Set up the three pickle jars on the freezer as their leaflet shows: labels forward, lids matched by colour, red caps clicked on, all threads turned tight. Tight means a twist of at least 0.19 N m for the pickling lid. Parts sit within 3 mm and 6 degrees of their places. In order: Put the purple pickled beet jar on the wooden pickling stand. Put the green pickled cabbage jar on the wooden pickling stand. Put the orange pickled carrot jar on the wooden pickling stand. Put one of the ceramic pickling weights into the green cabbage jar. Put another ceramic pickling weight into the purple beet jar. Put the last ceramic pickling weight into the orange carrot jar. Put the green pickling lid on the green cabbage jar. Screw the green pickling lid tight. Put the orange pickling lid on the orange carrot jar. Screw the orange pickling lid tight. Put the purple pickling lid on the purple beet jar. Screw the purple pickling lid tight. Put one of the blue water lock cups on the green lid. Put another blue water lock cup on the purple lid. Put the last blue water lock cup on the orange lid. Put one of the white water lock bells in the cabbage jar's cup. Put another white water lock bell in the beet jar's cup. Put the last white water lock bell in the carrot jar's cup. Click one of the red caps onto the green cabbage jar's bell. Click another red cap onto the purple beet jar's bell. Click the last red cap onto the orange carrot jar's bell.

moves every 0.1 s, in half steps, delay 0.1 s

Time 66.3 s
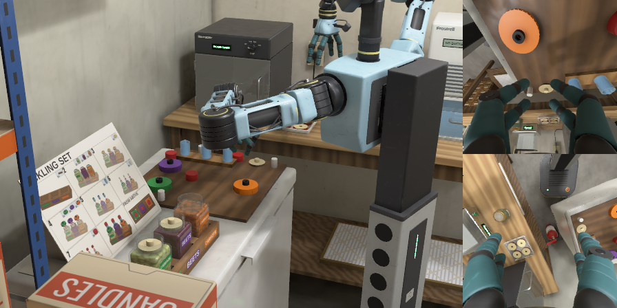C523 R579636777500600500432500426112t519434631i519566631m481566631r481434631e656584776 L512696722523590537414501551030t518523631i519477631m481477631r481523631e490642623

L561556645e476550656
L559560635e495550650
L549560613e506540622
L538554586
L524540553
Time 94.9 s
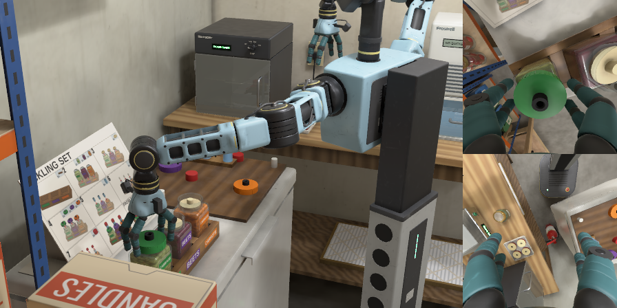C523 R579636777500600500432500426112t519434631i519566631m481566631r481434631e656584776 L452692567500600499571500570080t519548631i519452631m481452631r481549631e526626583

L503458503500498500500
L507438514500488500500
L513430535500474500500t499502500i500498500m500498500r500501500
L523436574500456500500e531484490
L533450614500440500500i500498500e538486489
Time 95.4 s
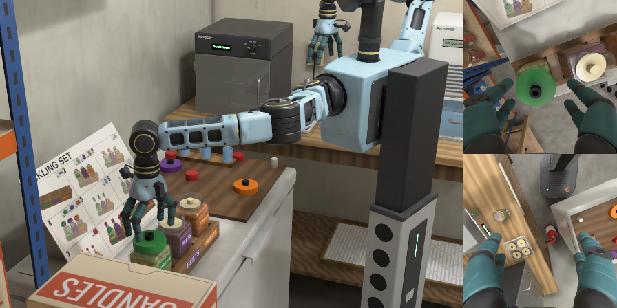C523 R579636777500600500432500426112t519434631i519566631m481566631r481434631e656584776 L454679575500600499558501581083t518550631i519451631m481450631r481549631e530623582

L542468643502432501500r500501500
L550486655503428499500
L557500658503426499500
L561508658503426499500e509490500
L564514657503426499500e500498500
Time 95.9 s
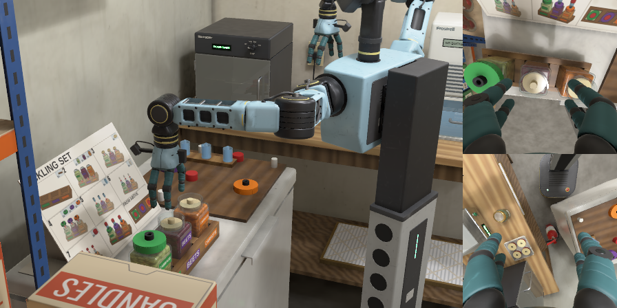C523 R579636777500600500432500426112t519434631i519566631m481566631r481434631e656584776 L463677604499600498514502599084t518550631i519450631m481450631r481550631e536619581

L567520656504426500500e488502503
L567524654504426500500e472502509
L570528654504426500500e458502514
L573530653503426497500e443510518
L576534650503426497500e429518525
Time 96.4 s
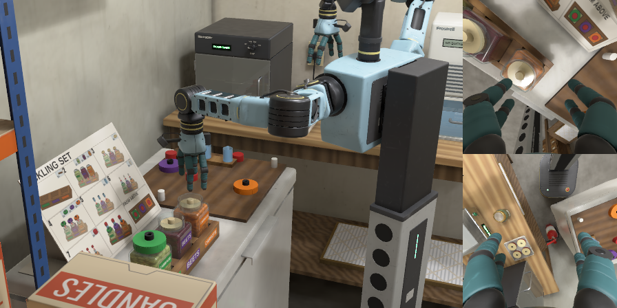C523 R579636777500600500432500426112t519434631i519566631m481566631r481434631e656584776 L477683637499600499460501592084t518550631i519450631m481450631r481550631e530620583

L577536648503428499500
L580538647503428499500
L583542644503426499500
L584546642504426500500
L586552639504426500500
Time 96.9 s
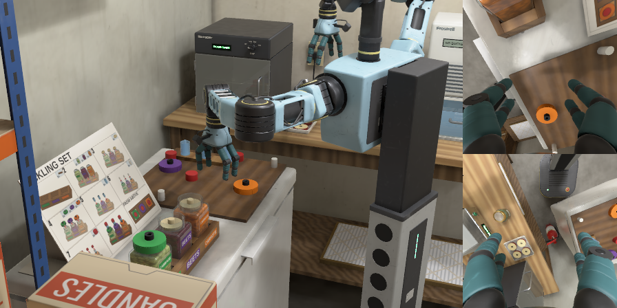C523 R579636777500600500432500426112t519434631i519566631m481566631r481434631e656584776 L493691668500600499418501558084t518550631i519450631m481450631r481550631e509628594

L586558634502428501500
L584566623503438499500
L578572609503452499500e439586622
L561572579503472499500e465568594
L541562550502486501500e482546562
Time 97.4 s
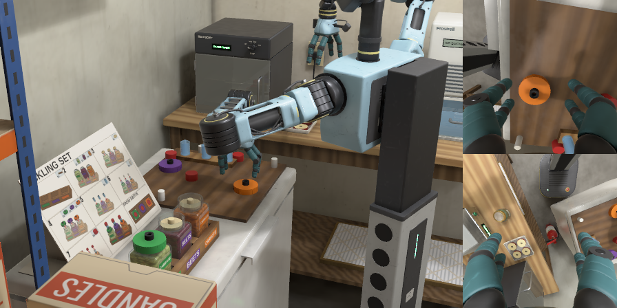C523 R579636777500600500432500426112t519434631i519566631m481566631r481434631e656584776 L509707694500600499402500518084t518550631i519450631m481450631r481550631e492646619

L522540523
L512520508
hold
hold
hold
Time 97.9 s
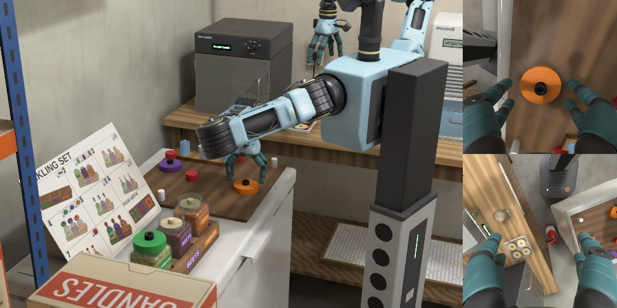C523 R579636777500600500432500426112t519434631i519566631m481566631r481434631e656584776 L511711696500600499402500517084t518550631i519450631m481450631r481550631e491650623

L498514499502502501500
L498530499
L498542499
L499542497
L501528498
hold
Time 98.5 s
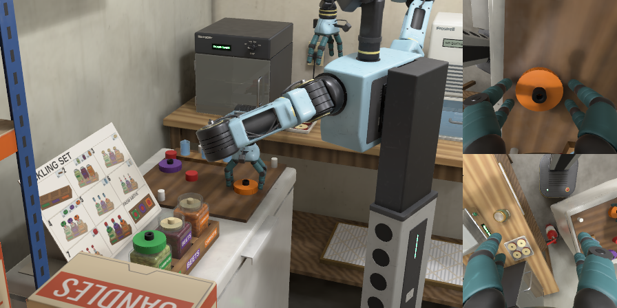C523 R579636777500600500432500426112t519434631i519566631m481566631r481434631e656584776 L511718696500600500402500518084t518550631i519450631m481450631r481550631e492652623

L503504499
Lt500493500i500506500m500506500r500494500
Lt500487500i500512500m500512500r500488500
Lt500487500i500512500m500512500r500488500
Lt500489500i500512500m500512500r500488500
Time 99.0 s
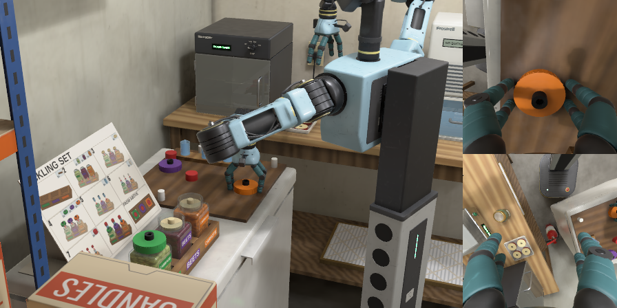C523 R579636777500600500432500426112t519434631i519566631m481566631r481434631e656584776 L511719696500600500402500518068t518541631i519457631m481457631r481543631e492652623

Lt501500500i500499500m500499500r500499500
Lt500497500i500505500m500505500r500496500
Lt500493499i500511499m500511499r500490499
Lt500490499i500516498m500516498r500486498
Lm500515499r500486499
Li500515499
Lm500514499
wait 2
L497478497501492498500
L492456490501482498500
L473430472500462500500
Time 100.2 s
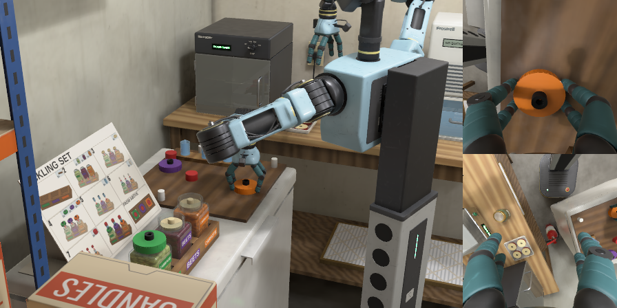C523 R579636777500600500432500426112t519434631i519566631m481566631r481434631e656584776 L511717696500600500401500516062t519538631i519460631m481460631r481539631e492651621

L457414449500444500500
L442404429500428500500
L434402414500418500500
L430404404498414499500
L431408397498414499500
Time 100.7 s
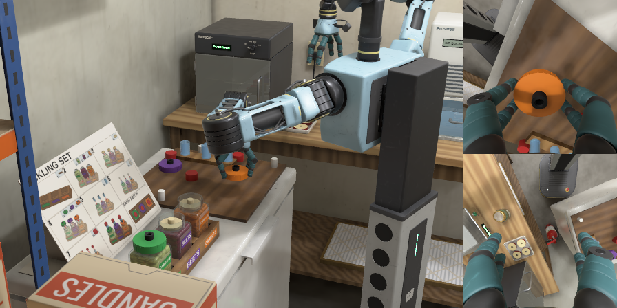C523 R579636777500600500432500426112t519434631i519566631m481566631r481434631e656584776 L498696681500600501407500464062t519538631i519460631m481460631r481539631e499636604

L433412392498414499500
L436414387498414499500e587446426
L439418384498412499500
L442422378500412500500
L446428374497412501500
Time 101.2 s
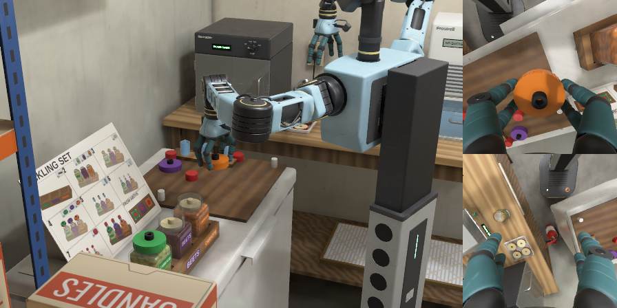C523 R579636777500600500432500426112t519434631i519566631m481566631r481434631e656584776 L486680660500600501441501419062t519538631i519460631m481460631r481539631e518623588

L448436368497414501500
L454448362498414499500e578478470
L459468360498416499500e573482476
L468506369498428499500e563484483
L479540389497446501500e550490488
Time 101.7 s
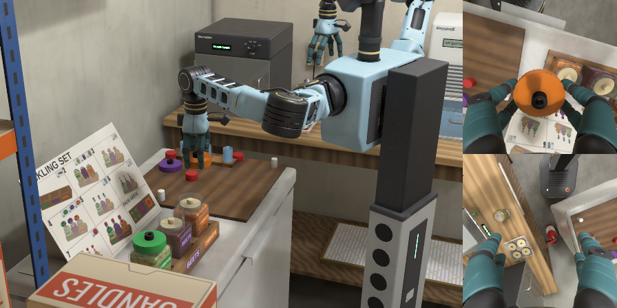C523 R579636777500600500432500426112t519434631i519566631m481566631r481434631e656584776 L475669632500600501500501400062t519538631i519460631m481460631r481539631e535618582

L489558424497468501500
L495558458
L499540482
hold
hold
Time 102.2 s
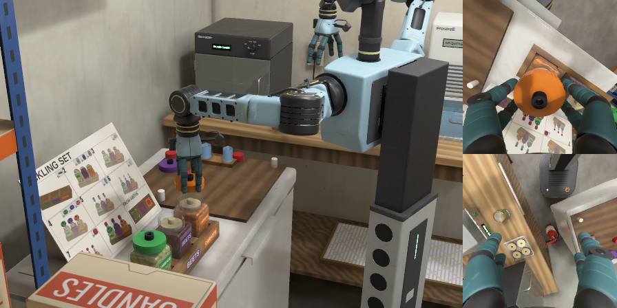C523 R579636777500600500432500426112t519434631i519566631m481566631r481434631e656584776 L472679619500600500519500402062t519538631i519460631m481460631r481539631e538618581

hold
hold
L504512500
L506528501500498500500
L506540501
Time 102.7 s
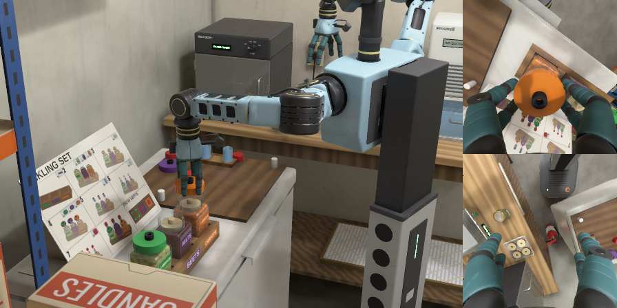C523 R579636777500600500432500426112t519434631i519566631m481566631r481434631e656584776 L473682619500600500519500402062t519538631i519460631m481460631r481539631e538618581

L504542500
L503538499
L503532499
L503520499i501514499m501514499r501487499
Li501514499m501514499r501487499
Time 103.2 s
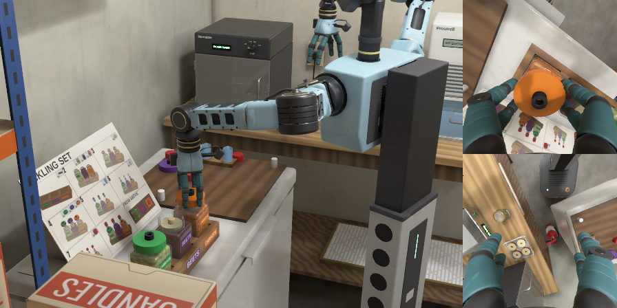C523 R579636777500600500432500426112t519434631i519566631m481566631r481434631e656584776 L473690619500600500520500402062t519538631i519460631m481460631r481539631e537618581

Li501514499m501514499r501487499
Li501514499m501514499r501487499
Li501514499m501514499r501487499
Li501514499m501514499r501487499
L502502501500524500500i501514499m501513499r501487499e501508498
L502502501500568500500i501513499m501513499r501487499
L502502501502606501500t499492500i502513499m502512499r502488499
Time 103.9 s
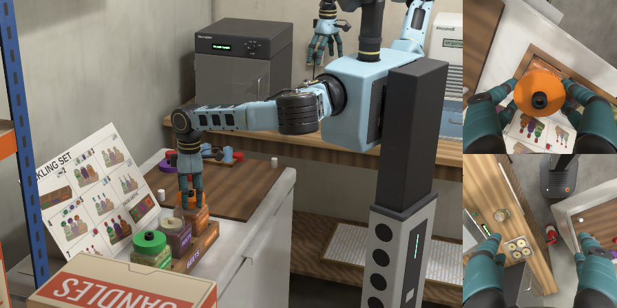C523 R579636777500600500432500426112t519434631i519566631m481566631r481434631e656584776 L473690619500600500506500400062t519538631i519460631m481460631r481539631e537618581

L502502501500628500500i502513499m502512499r502488499e504510495
L502502501500636500500i502513499m502512499r502488499
L502502501500638500500i502513499m502512499r502488499
L502502501500638500500i502512499m502512499r502488499e498510499
L502502501500638500500i502512499m502512499r502488499
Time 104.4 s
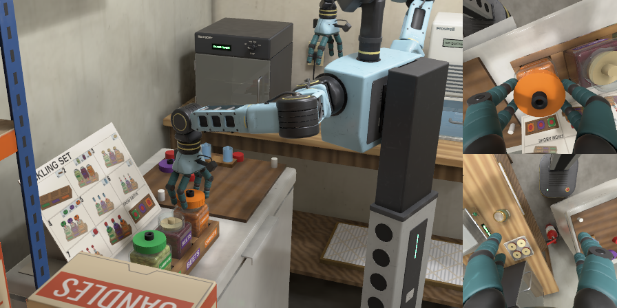C523 R579636777500600500432500426112t519434631i519566631m481566631r481434631e656584776 L473690619500600500415500447063t518539631i519460631m481460631r481539631e537620581

L502502501500638500500i502512499m502512499r502488499
L502502501500638500500i502512499m502512499r502488499e498508499
L504502502500638500500i502512499m502512499r502488499
L504502502500638500500i502512499m502512499r502488499
L504502502500638500500i502512499m502512499r502488499e501508498
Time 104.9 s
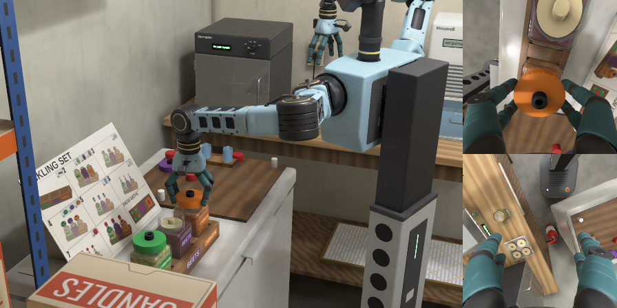C523 R579636777500600500432500426112t519434631i519566631m481566631r481434631e656584776 L473690619500600500406500535063t518539631i519460631m481460631r481539631e537621580

L504502502501638498500i502512499m502512499r502488499
L504502502501638498500i502512499m502512499r502488499
L504504502500640500500i502512499m502512499r502488499e501508498
L504504500500640500500i502512499m502512499r502488499
L504502500500638500500i502512499m502512499r502489499
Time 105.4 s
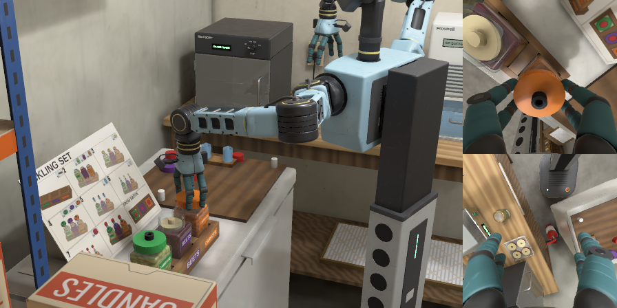C523 R579636777500600500432500426112t519434631i519566631m481566631r481434631e656584776 L473690619500600500481500598063t518539631i519460631m481460631r481539631e537622580

L504502500498638499500i502513499m502512499r502489499e501506498
L503504499500638500500i502513499m502512499r502489499
L503504499500638500500i502512499m502512499r502489499
L503502499500638500500i502512499m502512499r502489499e497506501
L503502499500638500500i502513499m502512499r502489499
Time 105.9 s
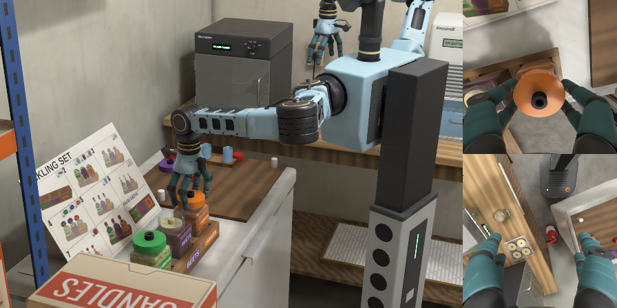C523 R579636777500600500432500426112t519434631i519566631m481566631r481434631e656584776 L473690619500600500574500568063t518539631i519459631m481460631r481539631e537623580

L503504499500638500500i502513499m502512499r502489499
L503504499500614500500t500496500i501506500m501506500r501494500e497506501
L503502499500572500500t501500500i500499500m500501500r500499500
Lt500502500i500498500m500498500r500502500
Lt500504500i500496500m500496500r500504500
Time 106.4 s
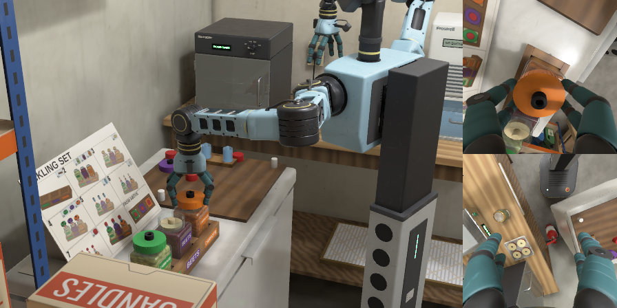C523 R579636777500600500432500426112t519434631i519566631m481566631r481434631e656584776 L473691619500600500600500503066t519540631i519458631m481458631r481540631e538624580

Lt499508500i500494500m500494500r500507500
L502500501t500507500m500494500
Lt500504500i500498500m500497500
hold
L503498499500476500500m500501500
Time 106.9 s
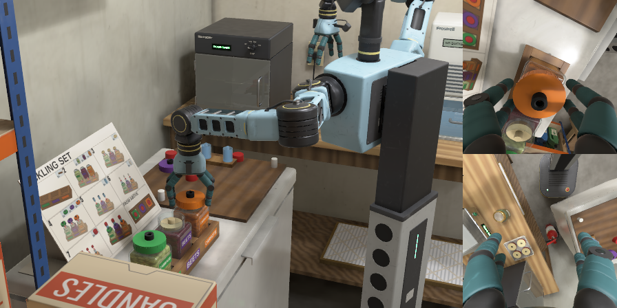C523 R579636777500600500432500426112t519434631i519566631m481566631r481434631e656584776 L473691619500600500600500502078t518547631i519453631m481453631r481546631e538624580

L503498499500432500500
L502498501500392500500e497500501
L502500501498372499500
L502500501498366499500
L503500499500364500500e503498499
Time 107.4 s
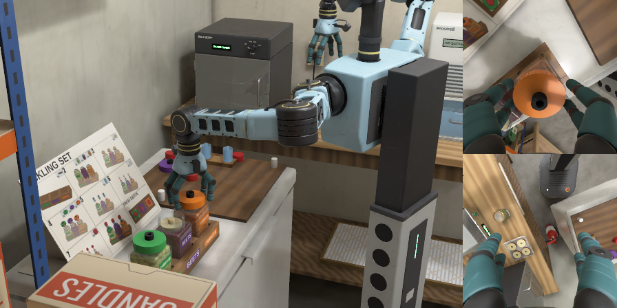C523 R579636777500600500432500426112t519434631i519566631m481566631r481434631e656584776 L473691619501600500567500574078t518547631i519453631m481453631r481546631e537623580

L503498499499364502500
L501498498499364502500
L502498501500364500500e500500500
L502498501500362500500
L502498501500362500500
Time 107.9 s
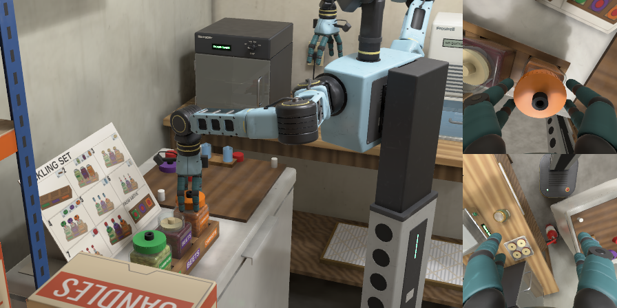C523 R579636777500600500432500426112t519434631i519566631m481566631r481434631e656584776 L473691619501600500482500598078t518547631i519453631m481453631r481546631e537623580

L503498499500364500500e499496502
L503498499500364500500
L502498501500364500500
L502500501498364499500e500496500
L502500501498364499500
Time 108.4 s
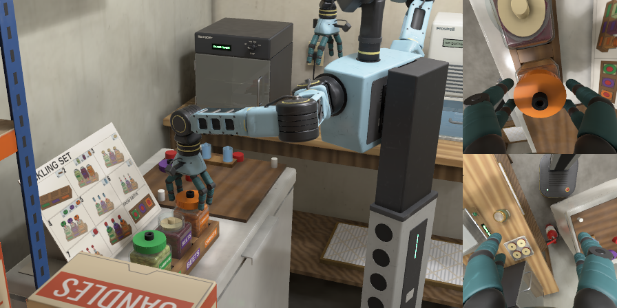C523 R579636777500600500432500426112t519434631i519566631m481566631r481434631e656584776 L473691619500600501407500536078t518547631i519453631m481453631r481546631e537621580

L503500499500362500500
L503498499500362500500e503498499
L503498499500364500500
L502498501500364500500
L502500501500364500500e497494503
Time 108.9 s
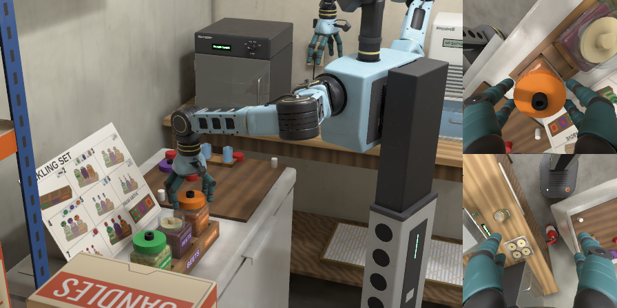C523 R579636777500600500432500426112t519434631i519566631m481566631r481434631e656584776 L473691619500600501420500439078t518547631i519453631m481453631r481546631e537620581

L502498501500364500500
L503498499500362500500e499496502
L503498499500362500500
L503498499500388500500
L503500499500432500500
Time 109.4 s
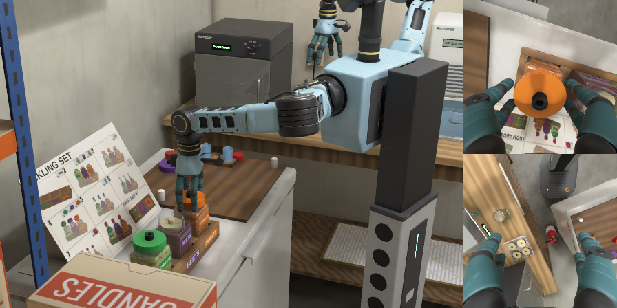C523 R579636777500600500432500426112t519434631i519566631m481566631r481434631e656584776 L473691619500600500512500401078t518547631i519453631m481453631r481546631e537619581

L502498501500470500500
hold
Lt500488500i500512500m500512500r500488500
hold
Lt500489500i500512500m500511500r500489500
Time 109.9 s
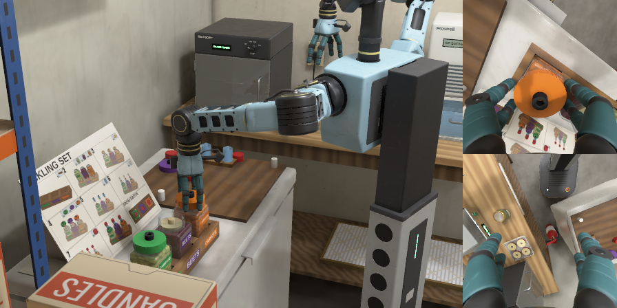C523 R579636777500600500432500426112t519434631i519566631m481566631r481434631e656584776 L473691619500600500520500402064t518540631i519460631m481460631r481540631e537618581

Lt500499500i500502500m500503500r500498500
Lt500496500i500508500m500509500r500493500
Lt500494499i500511499m500512499r500490499
Lm500511499
Li500509499
hold
Lt500493500
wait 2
L503500499500544500500e501508498
L503500499500590500500
L503500499500624500500
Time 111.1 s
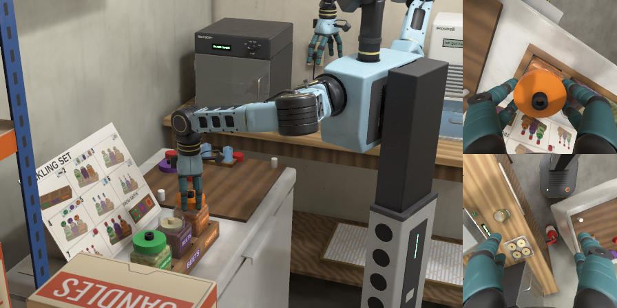C523 R579636777500600500432500426112t519434631i519566631m481566631r481434631e656584776 L473691619500600500489500401063t519540631i519460631m481460631r481539631e537619581

L503500499500634500500e498510499
L503500499500636500500
L502500501500636500500
L503500499500636500500e498508499
L503500499500638500500
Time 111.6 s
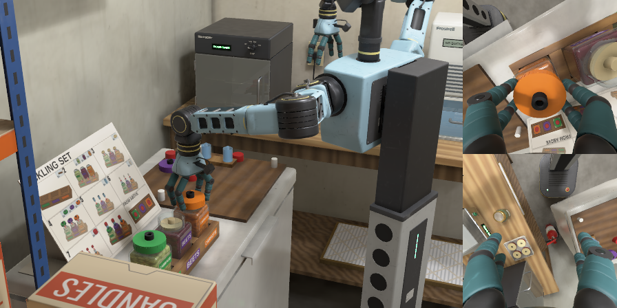C523 R579636777500600500432500426112t519434631i519566631m481566631r481434631e656584776 L473691619500600500415500448063t519540631i519460631m481460631r481539631e537620581

L503500499500638500500
L503500499500638500500e501508498
L503500499502636501500
L503500499502636501500
L503500499500636500500e498508499
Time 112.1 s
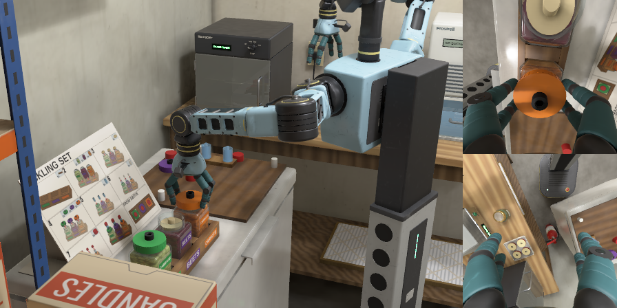C523 R579636777500600500432500426112t519434631i519566631m481566631r481434631e656584776 L473691619501600501416500554063t519540631i519460631m481460631r481539631e537621580

L503500499500636500500
L503500499500638500500
L503500499500638500500e501506498
L503500499500638500500
L503500499500636500500
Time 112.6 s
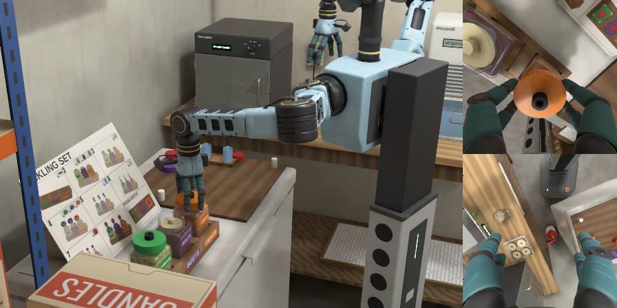C523 R579636777500600500432500426112t519434631i519566631m481566631r481434631e656584776 L473691619501600500502500600063t519540631i519460631m481460631r481539631e537623580

L503500499502636501500e500508500
L502500501502636501500
L502500501500636500500
L502500501500636500500e501506498
L502500501500638500500
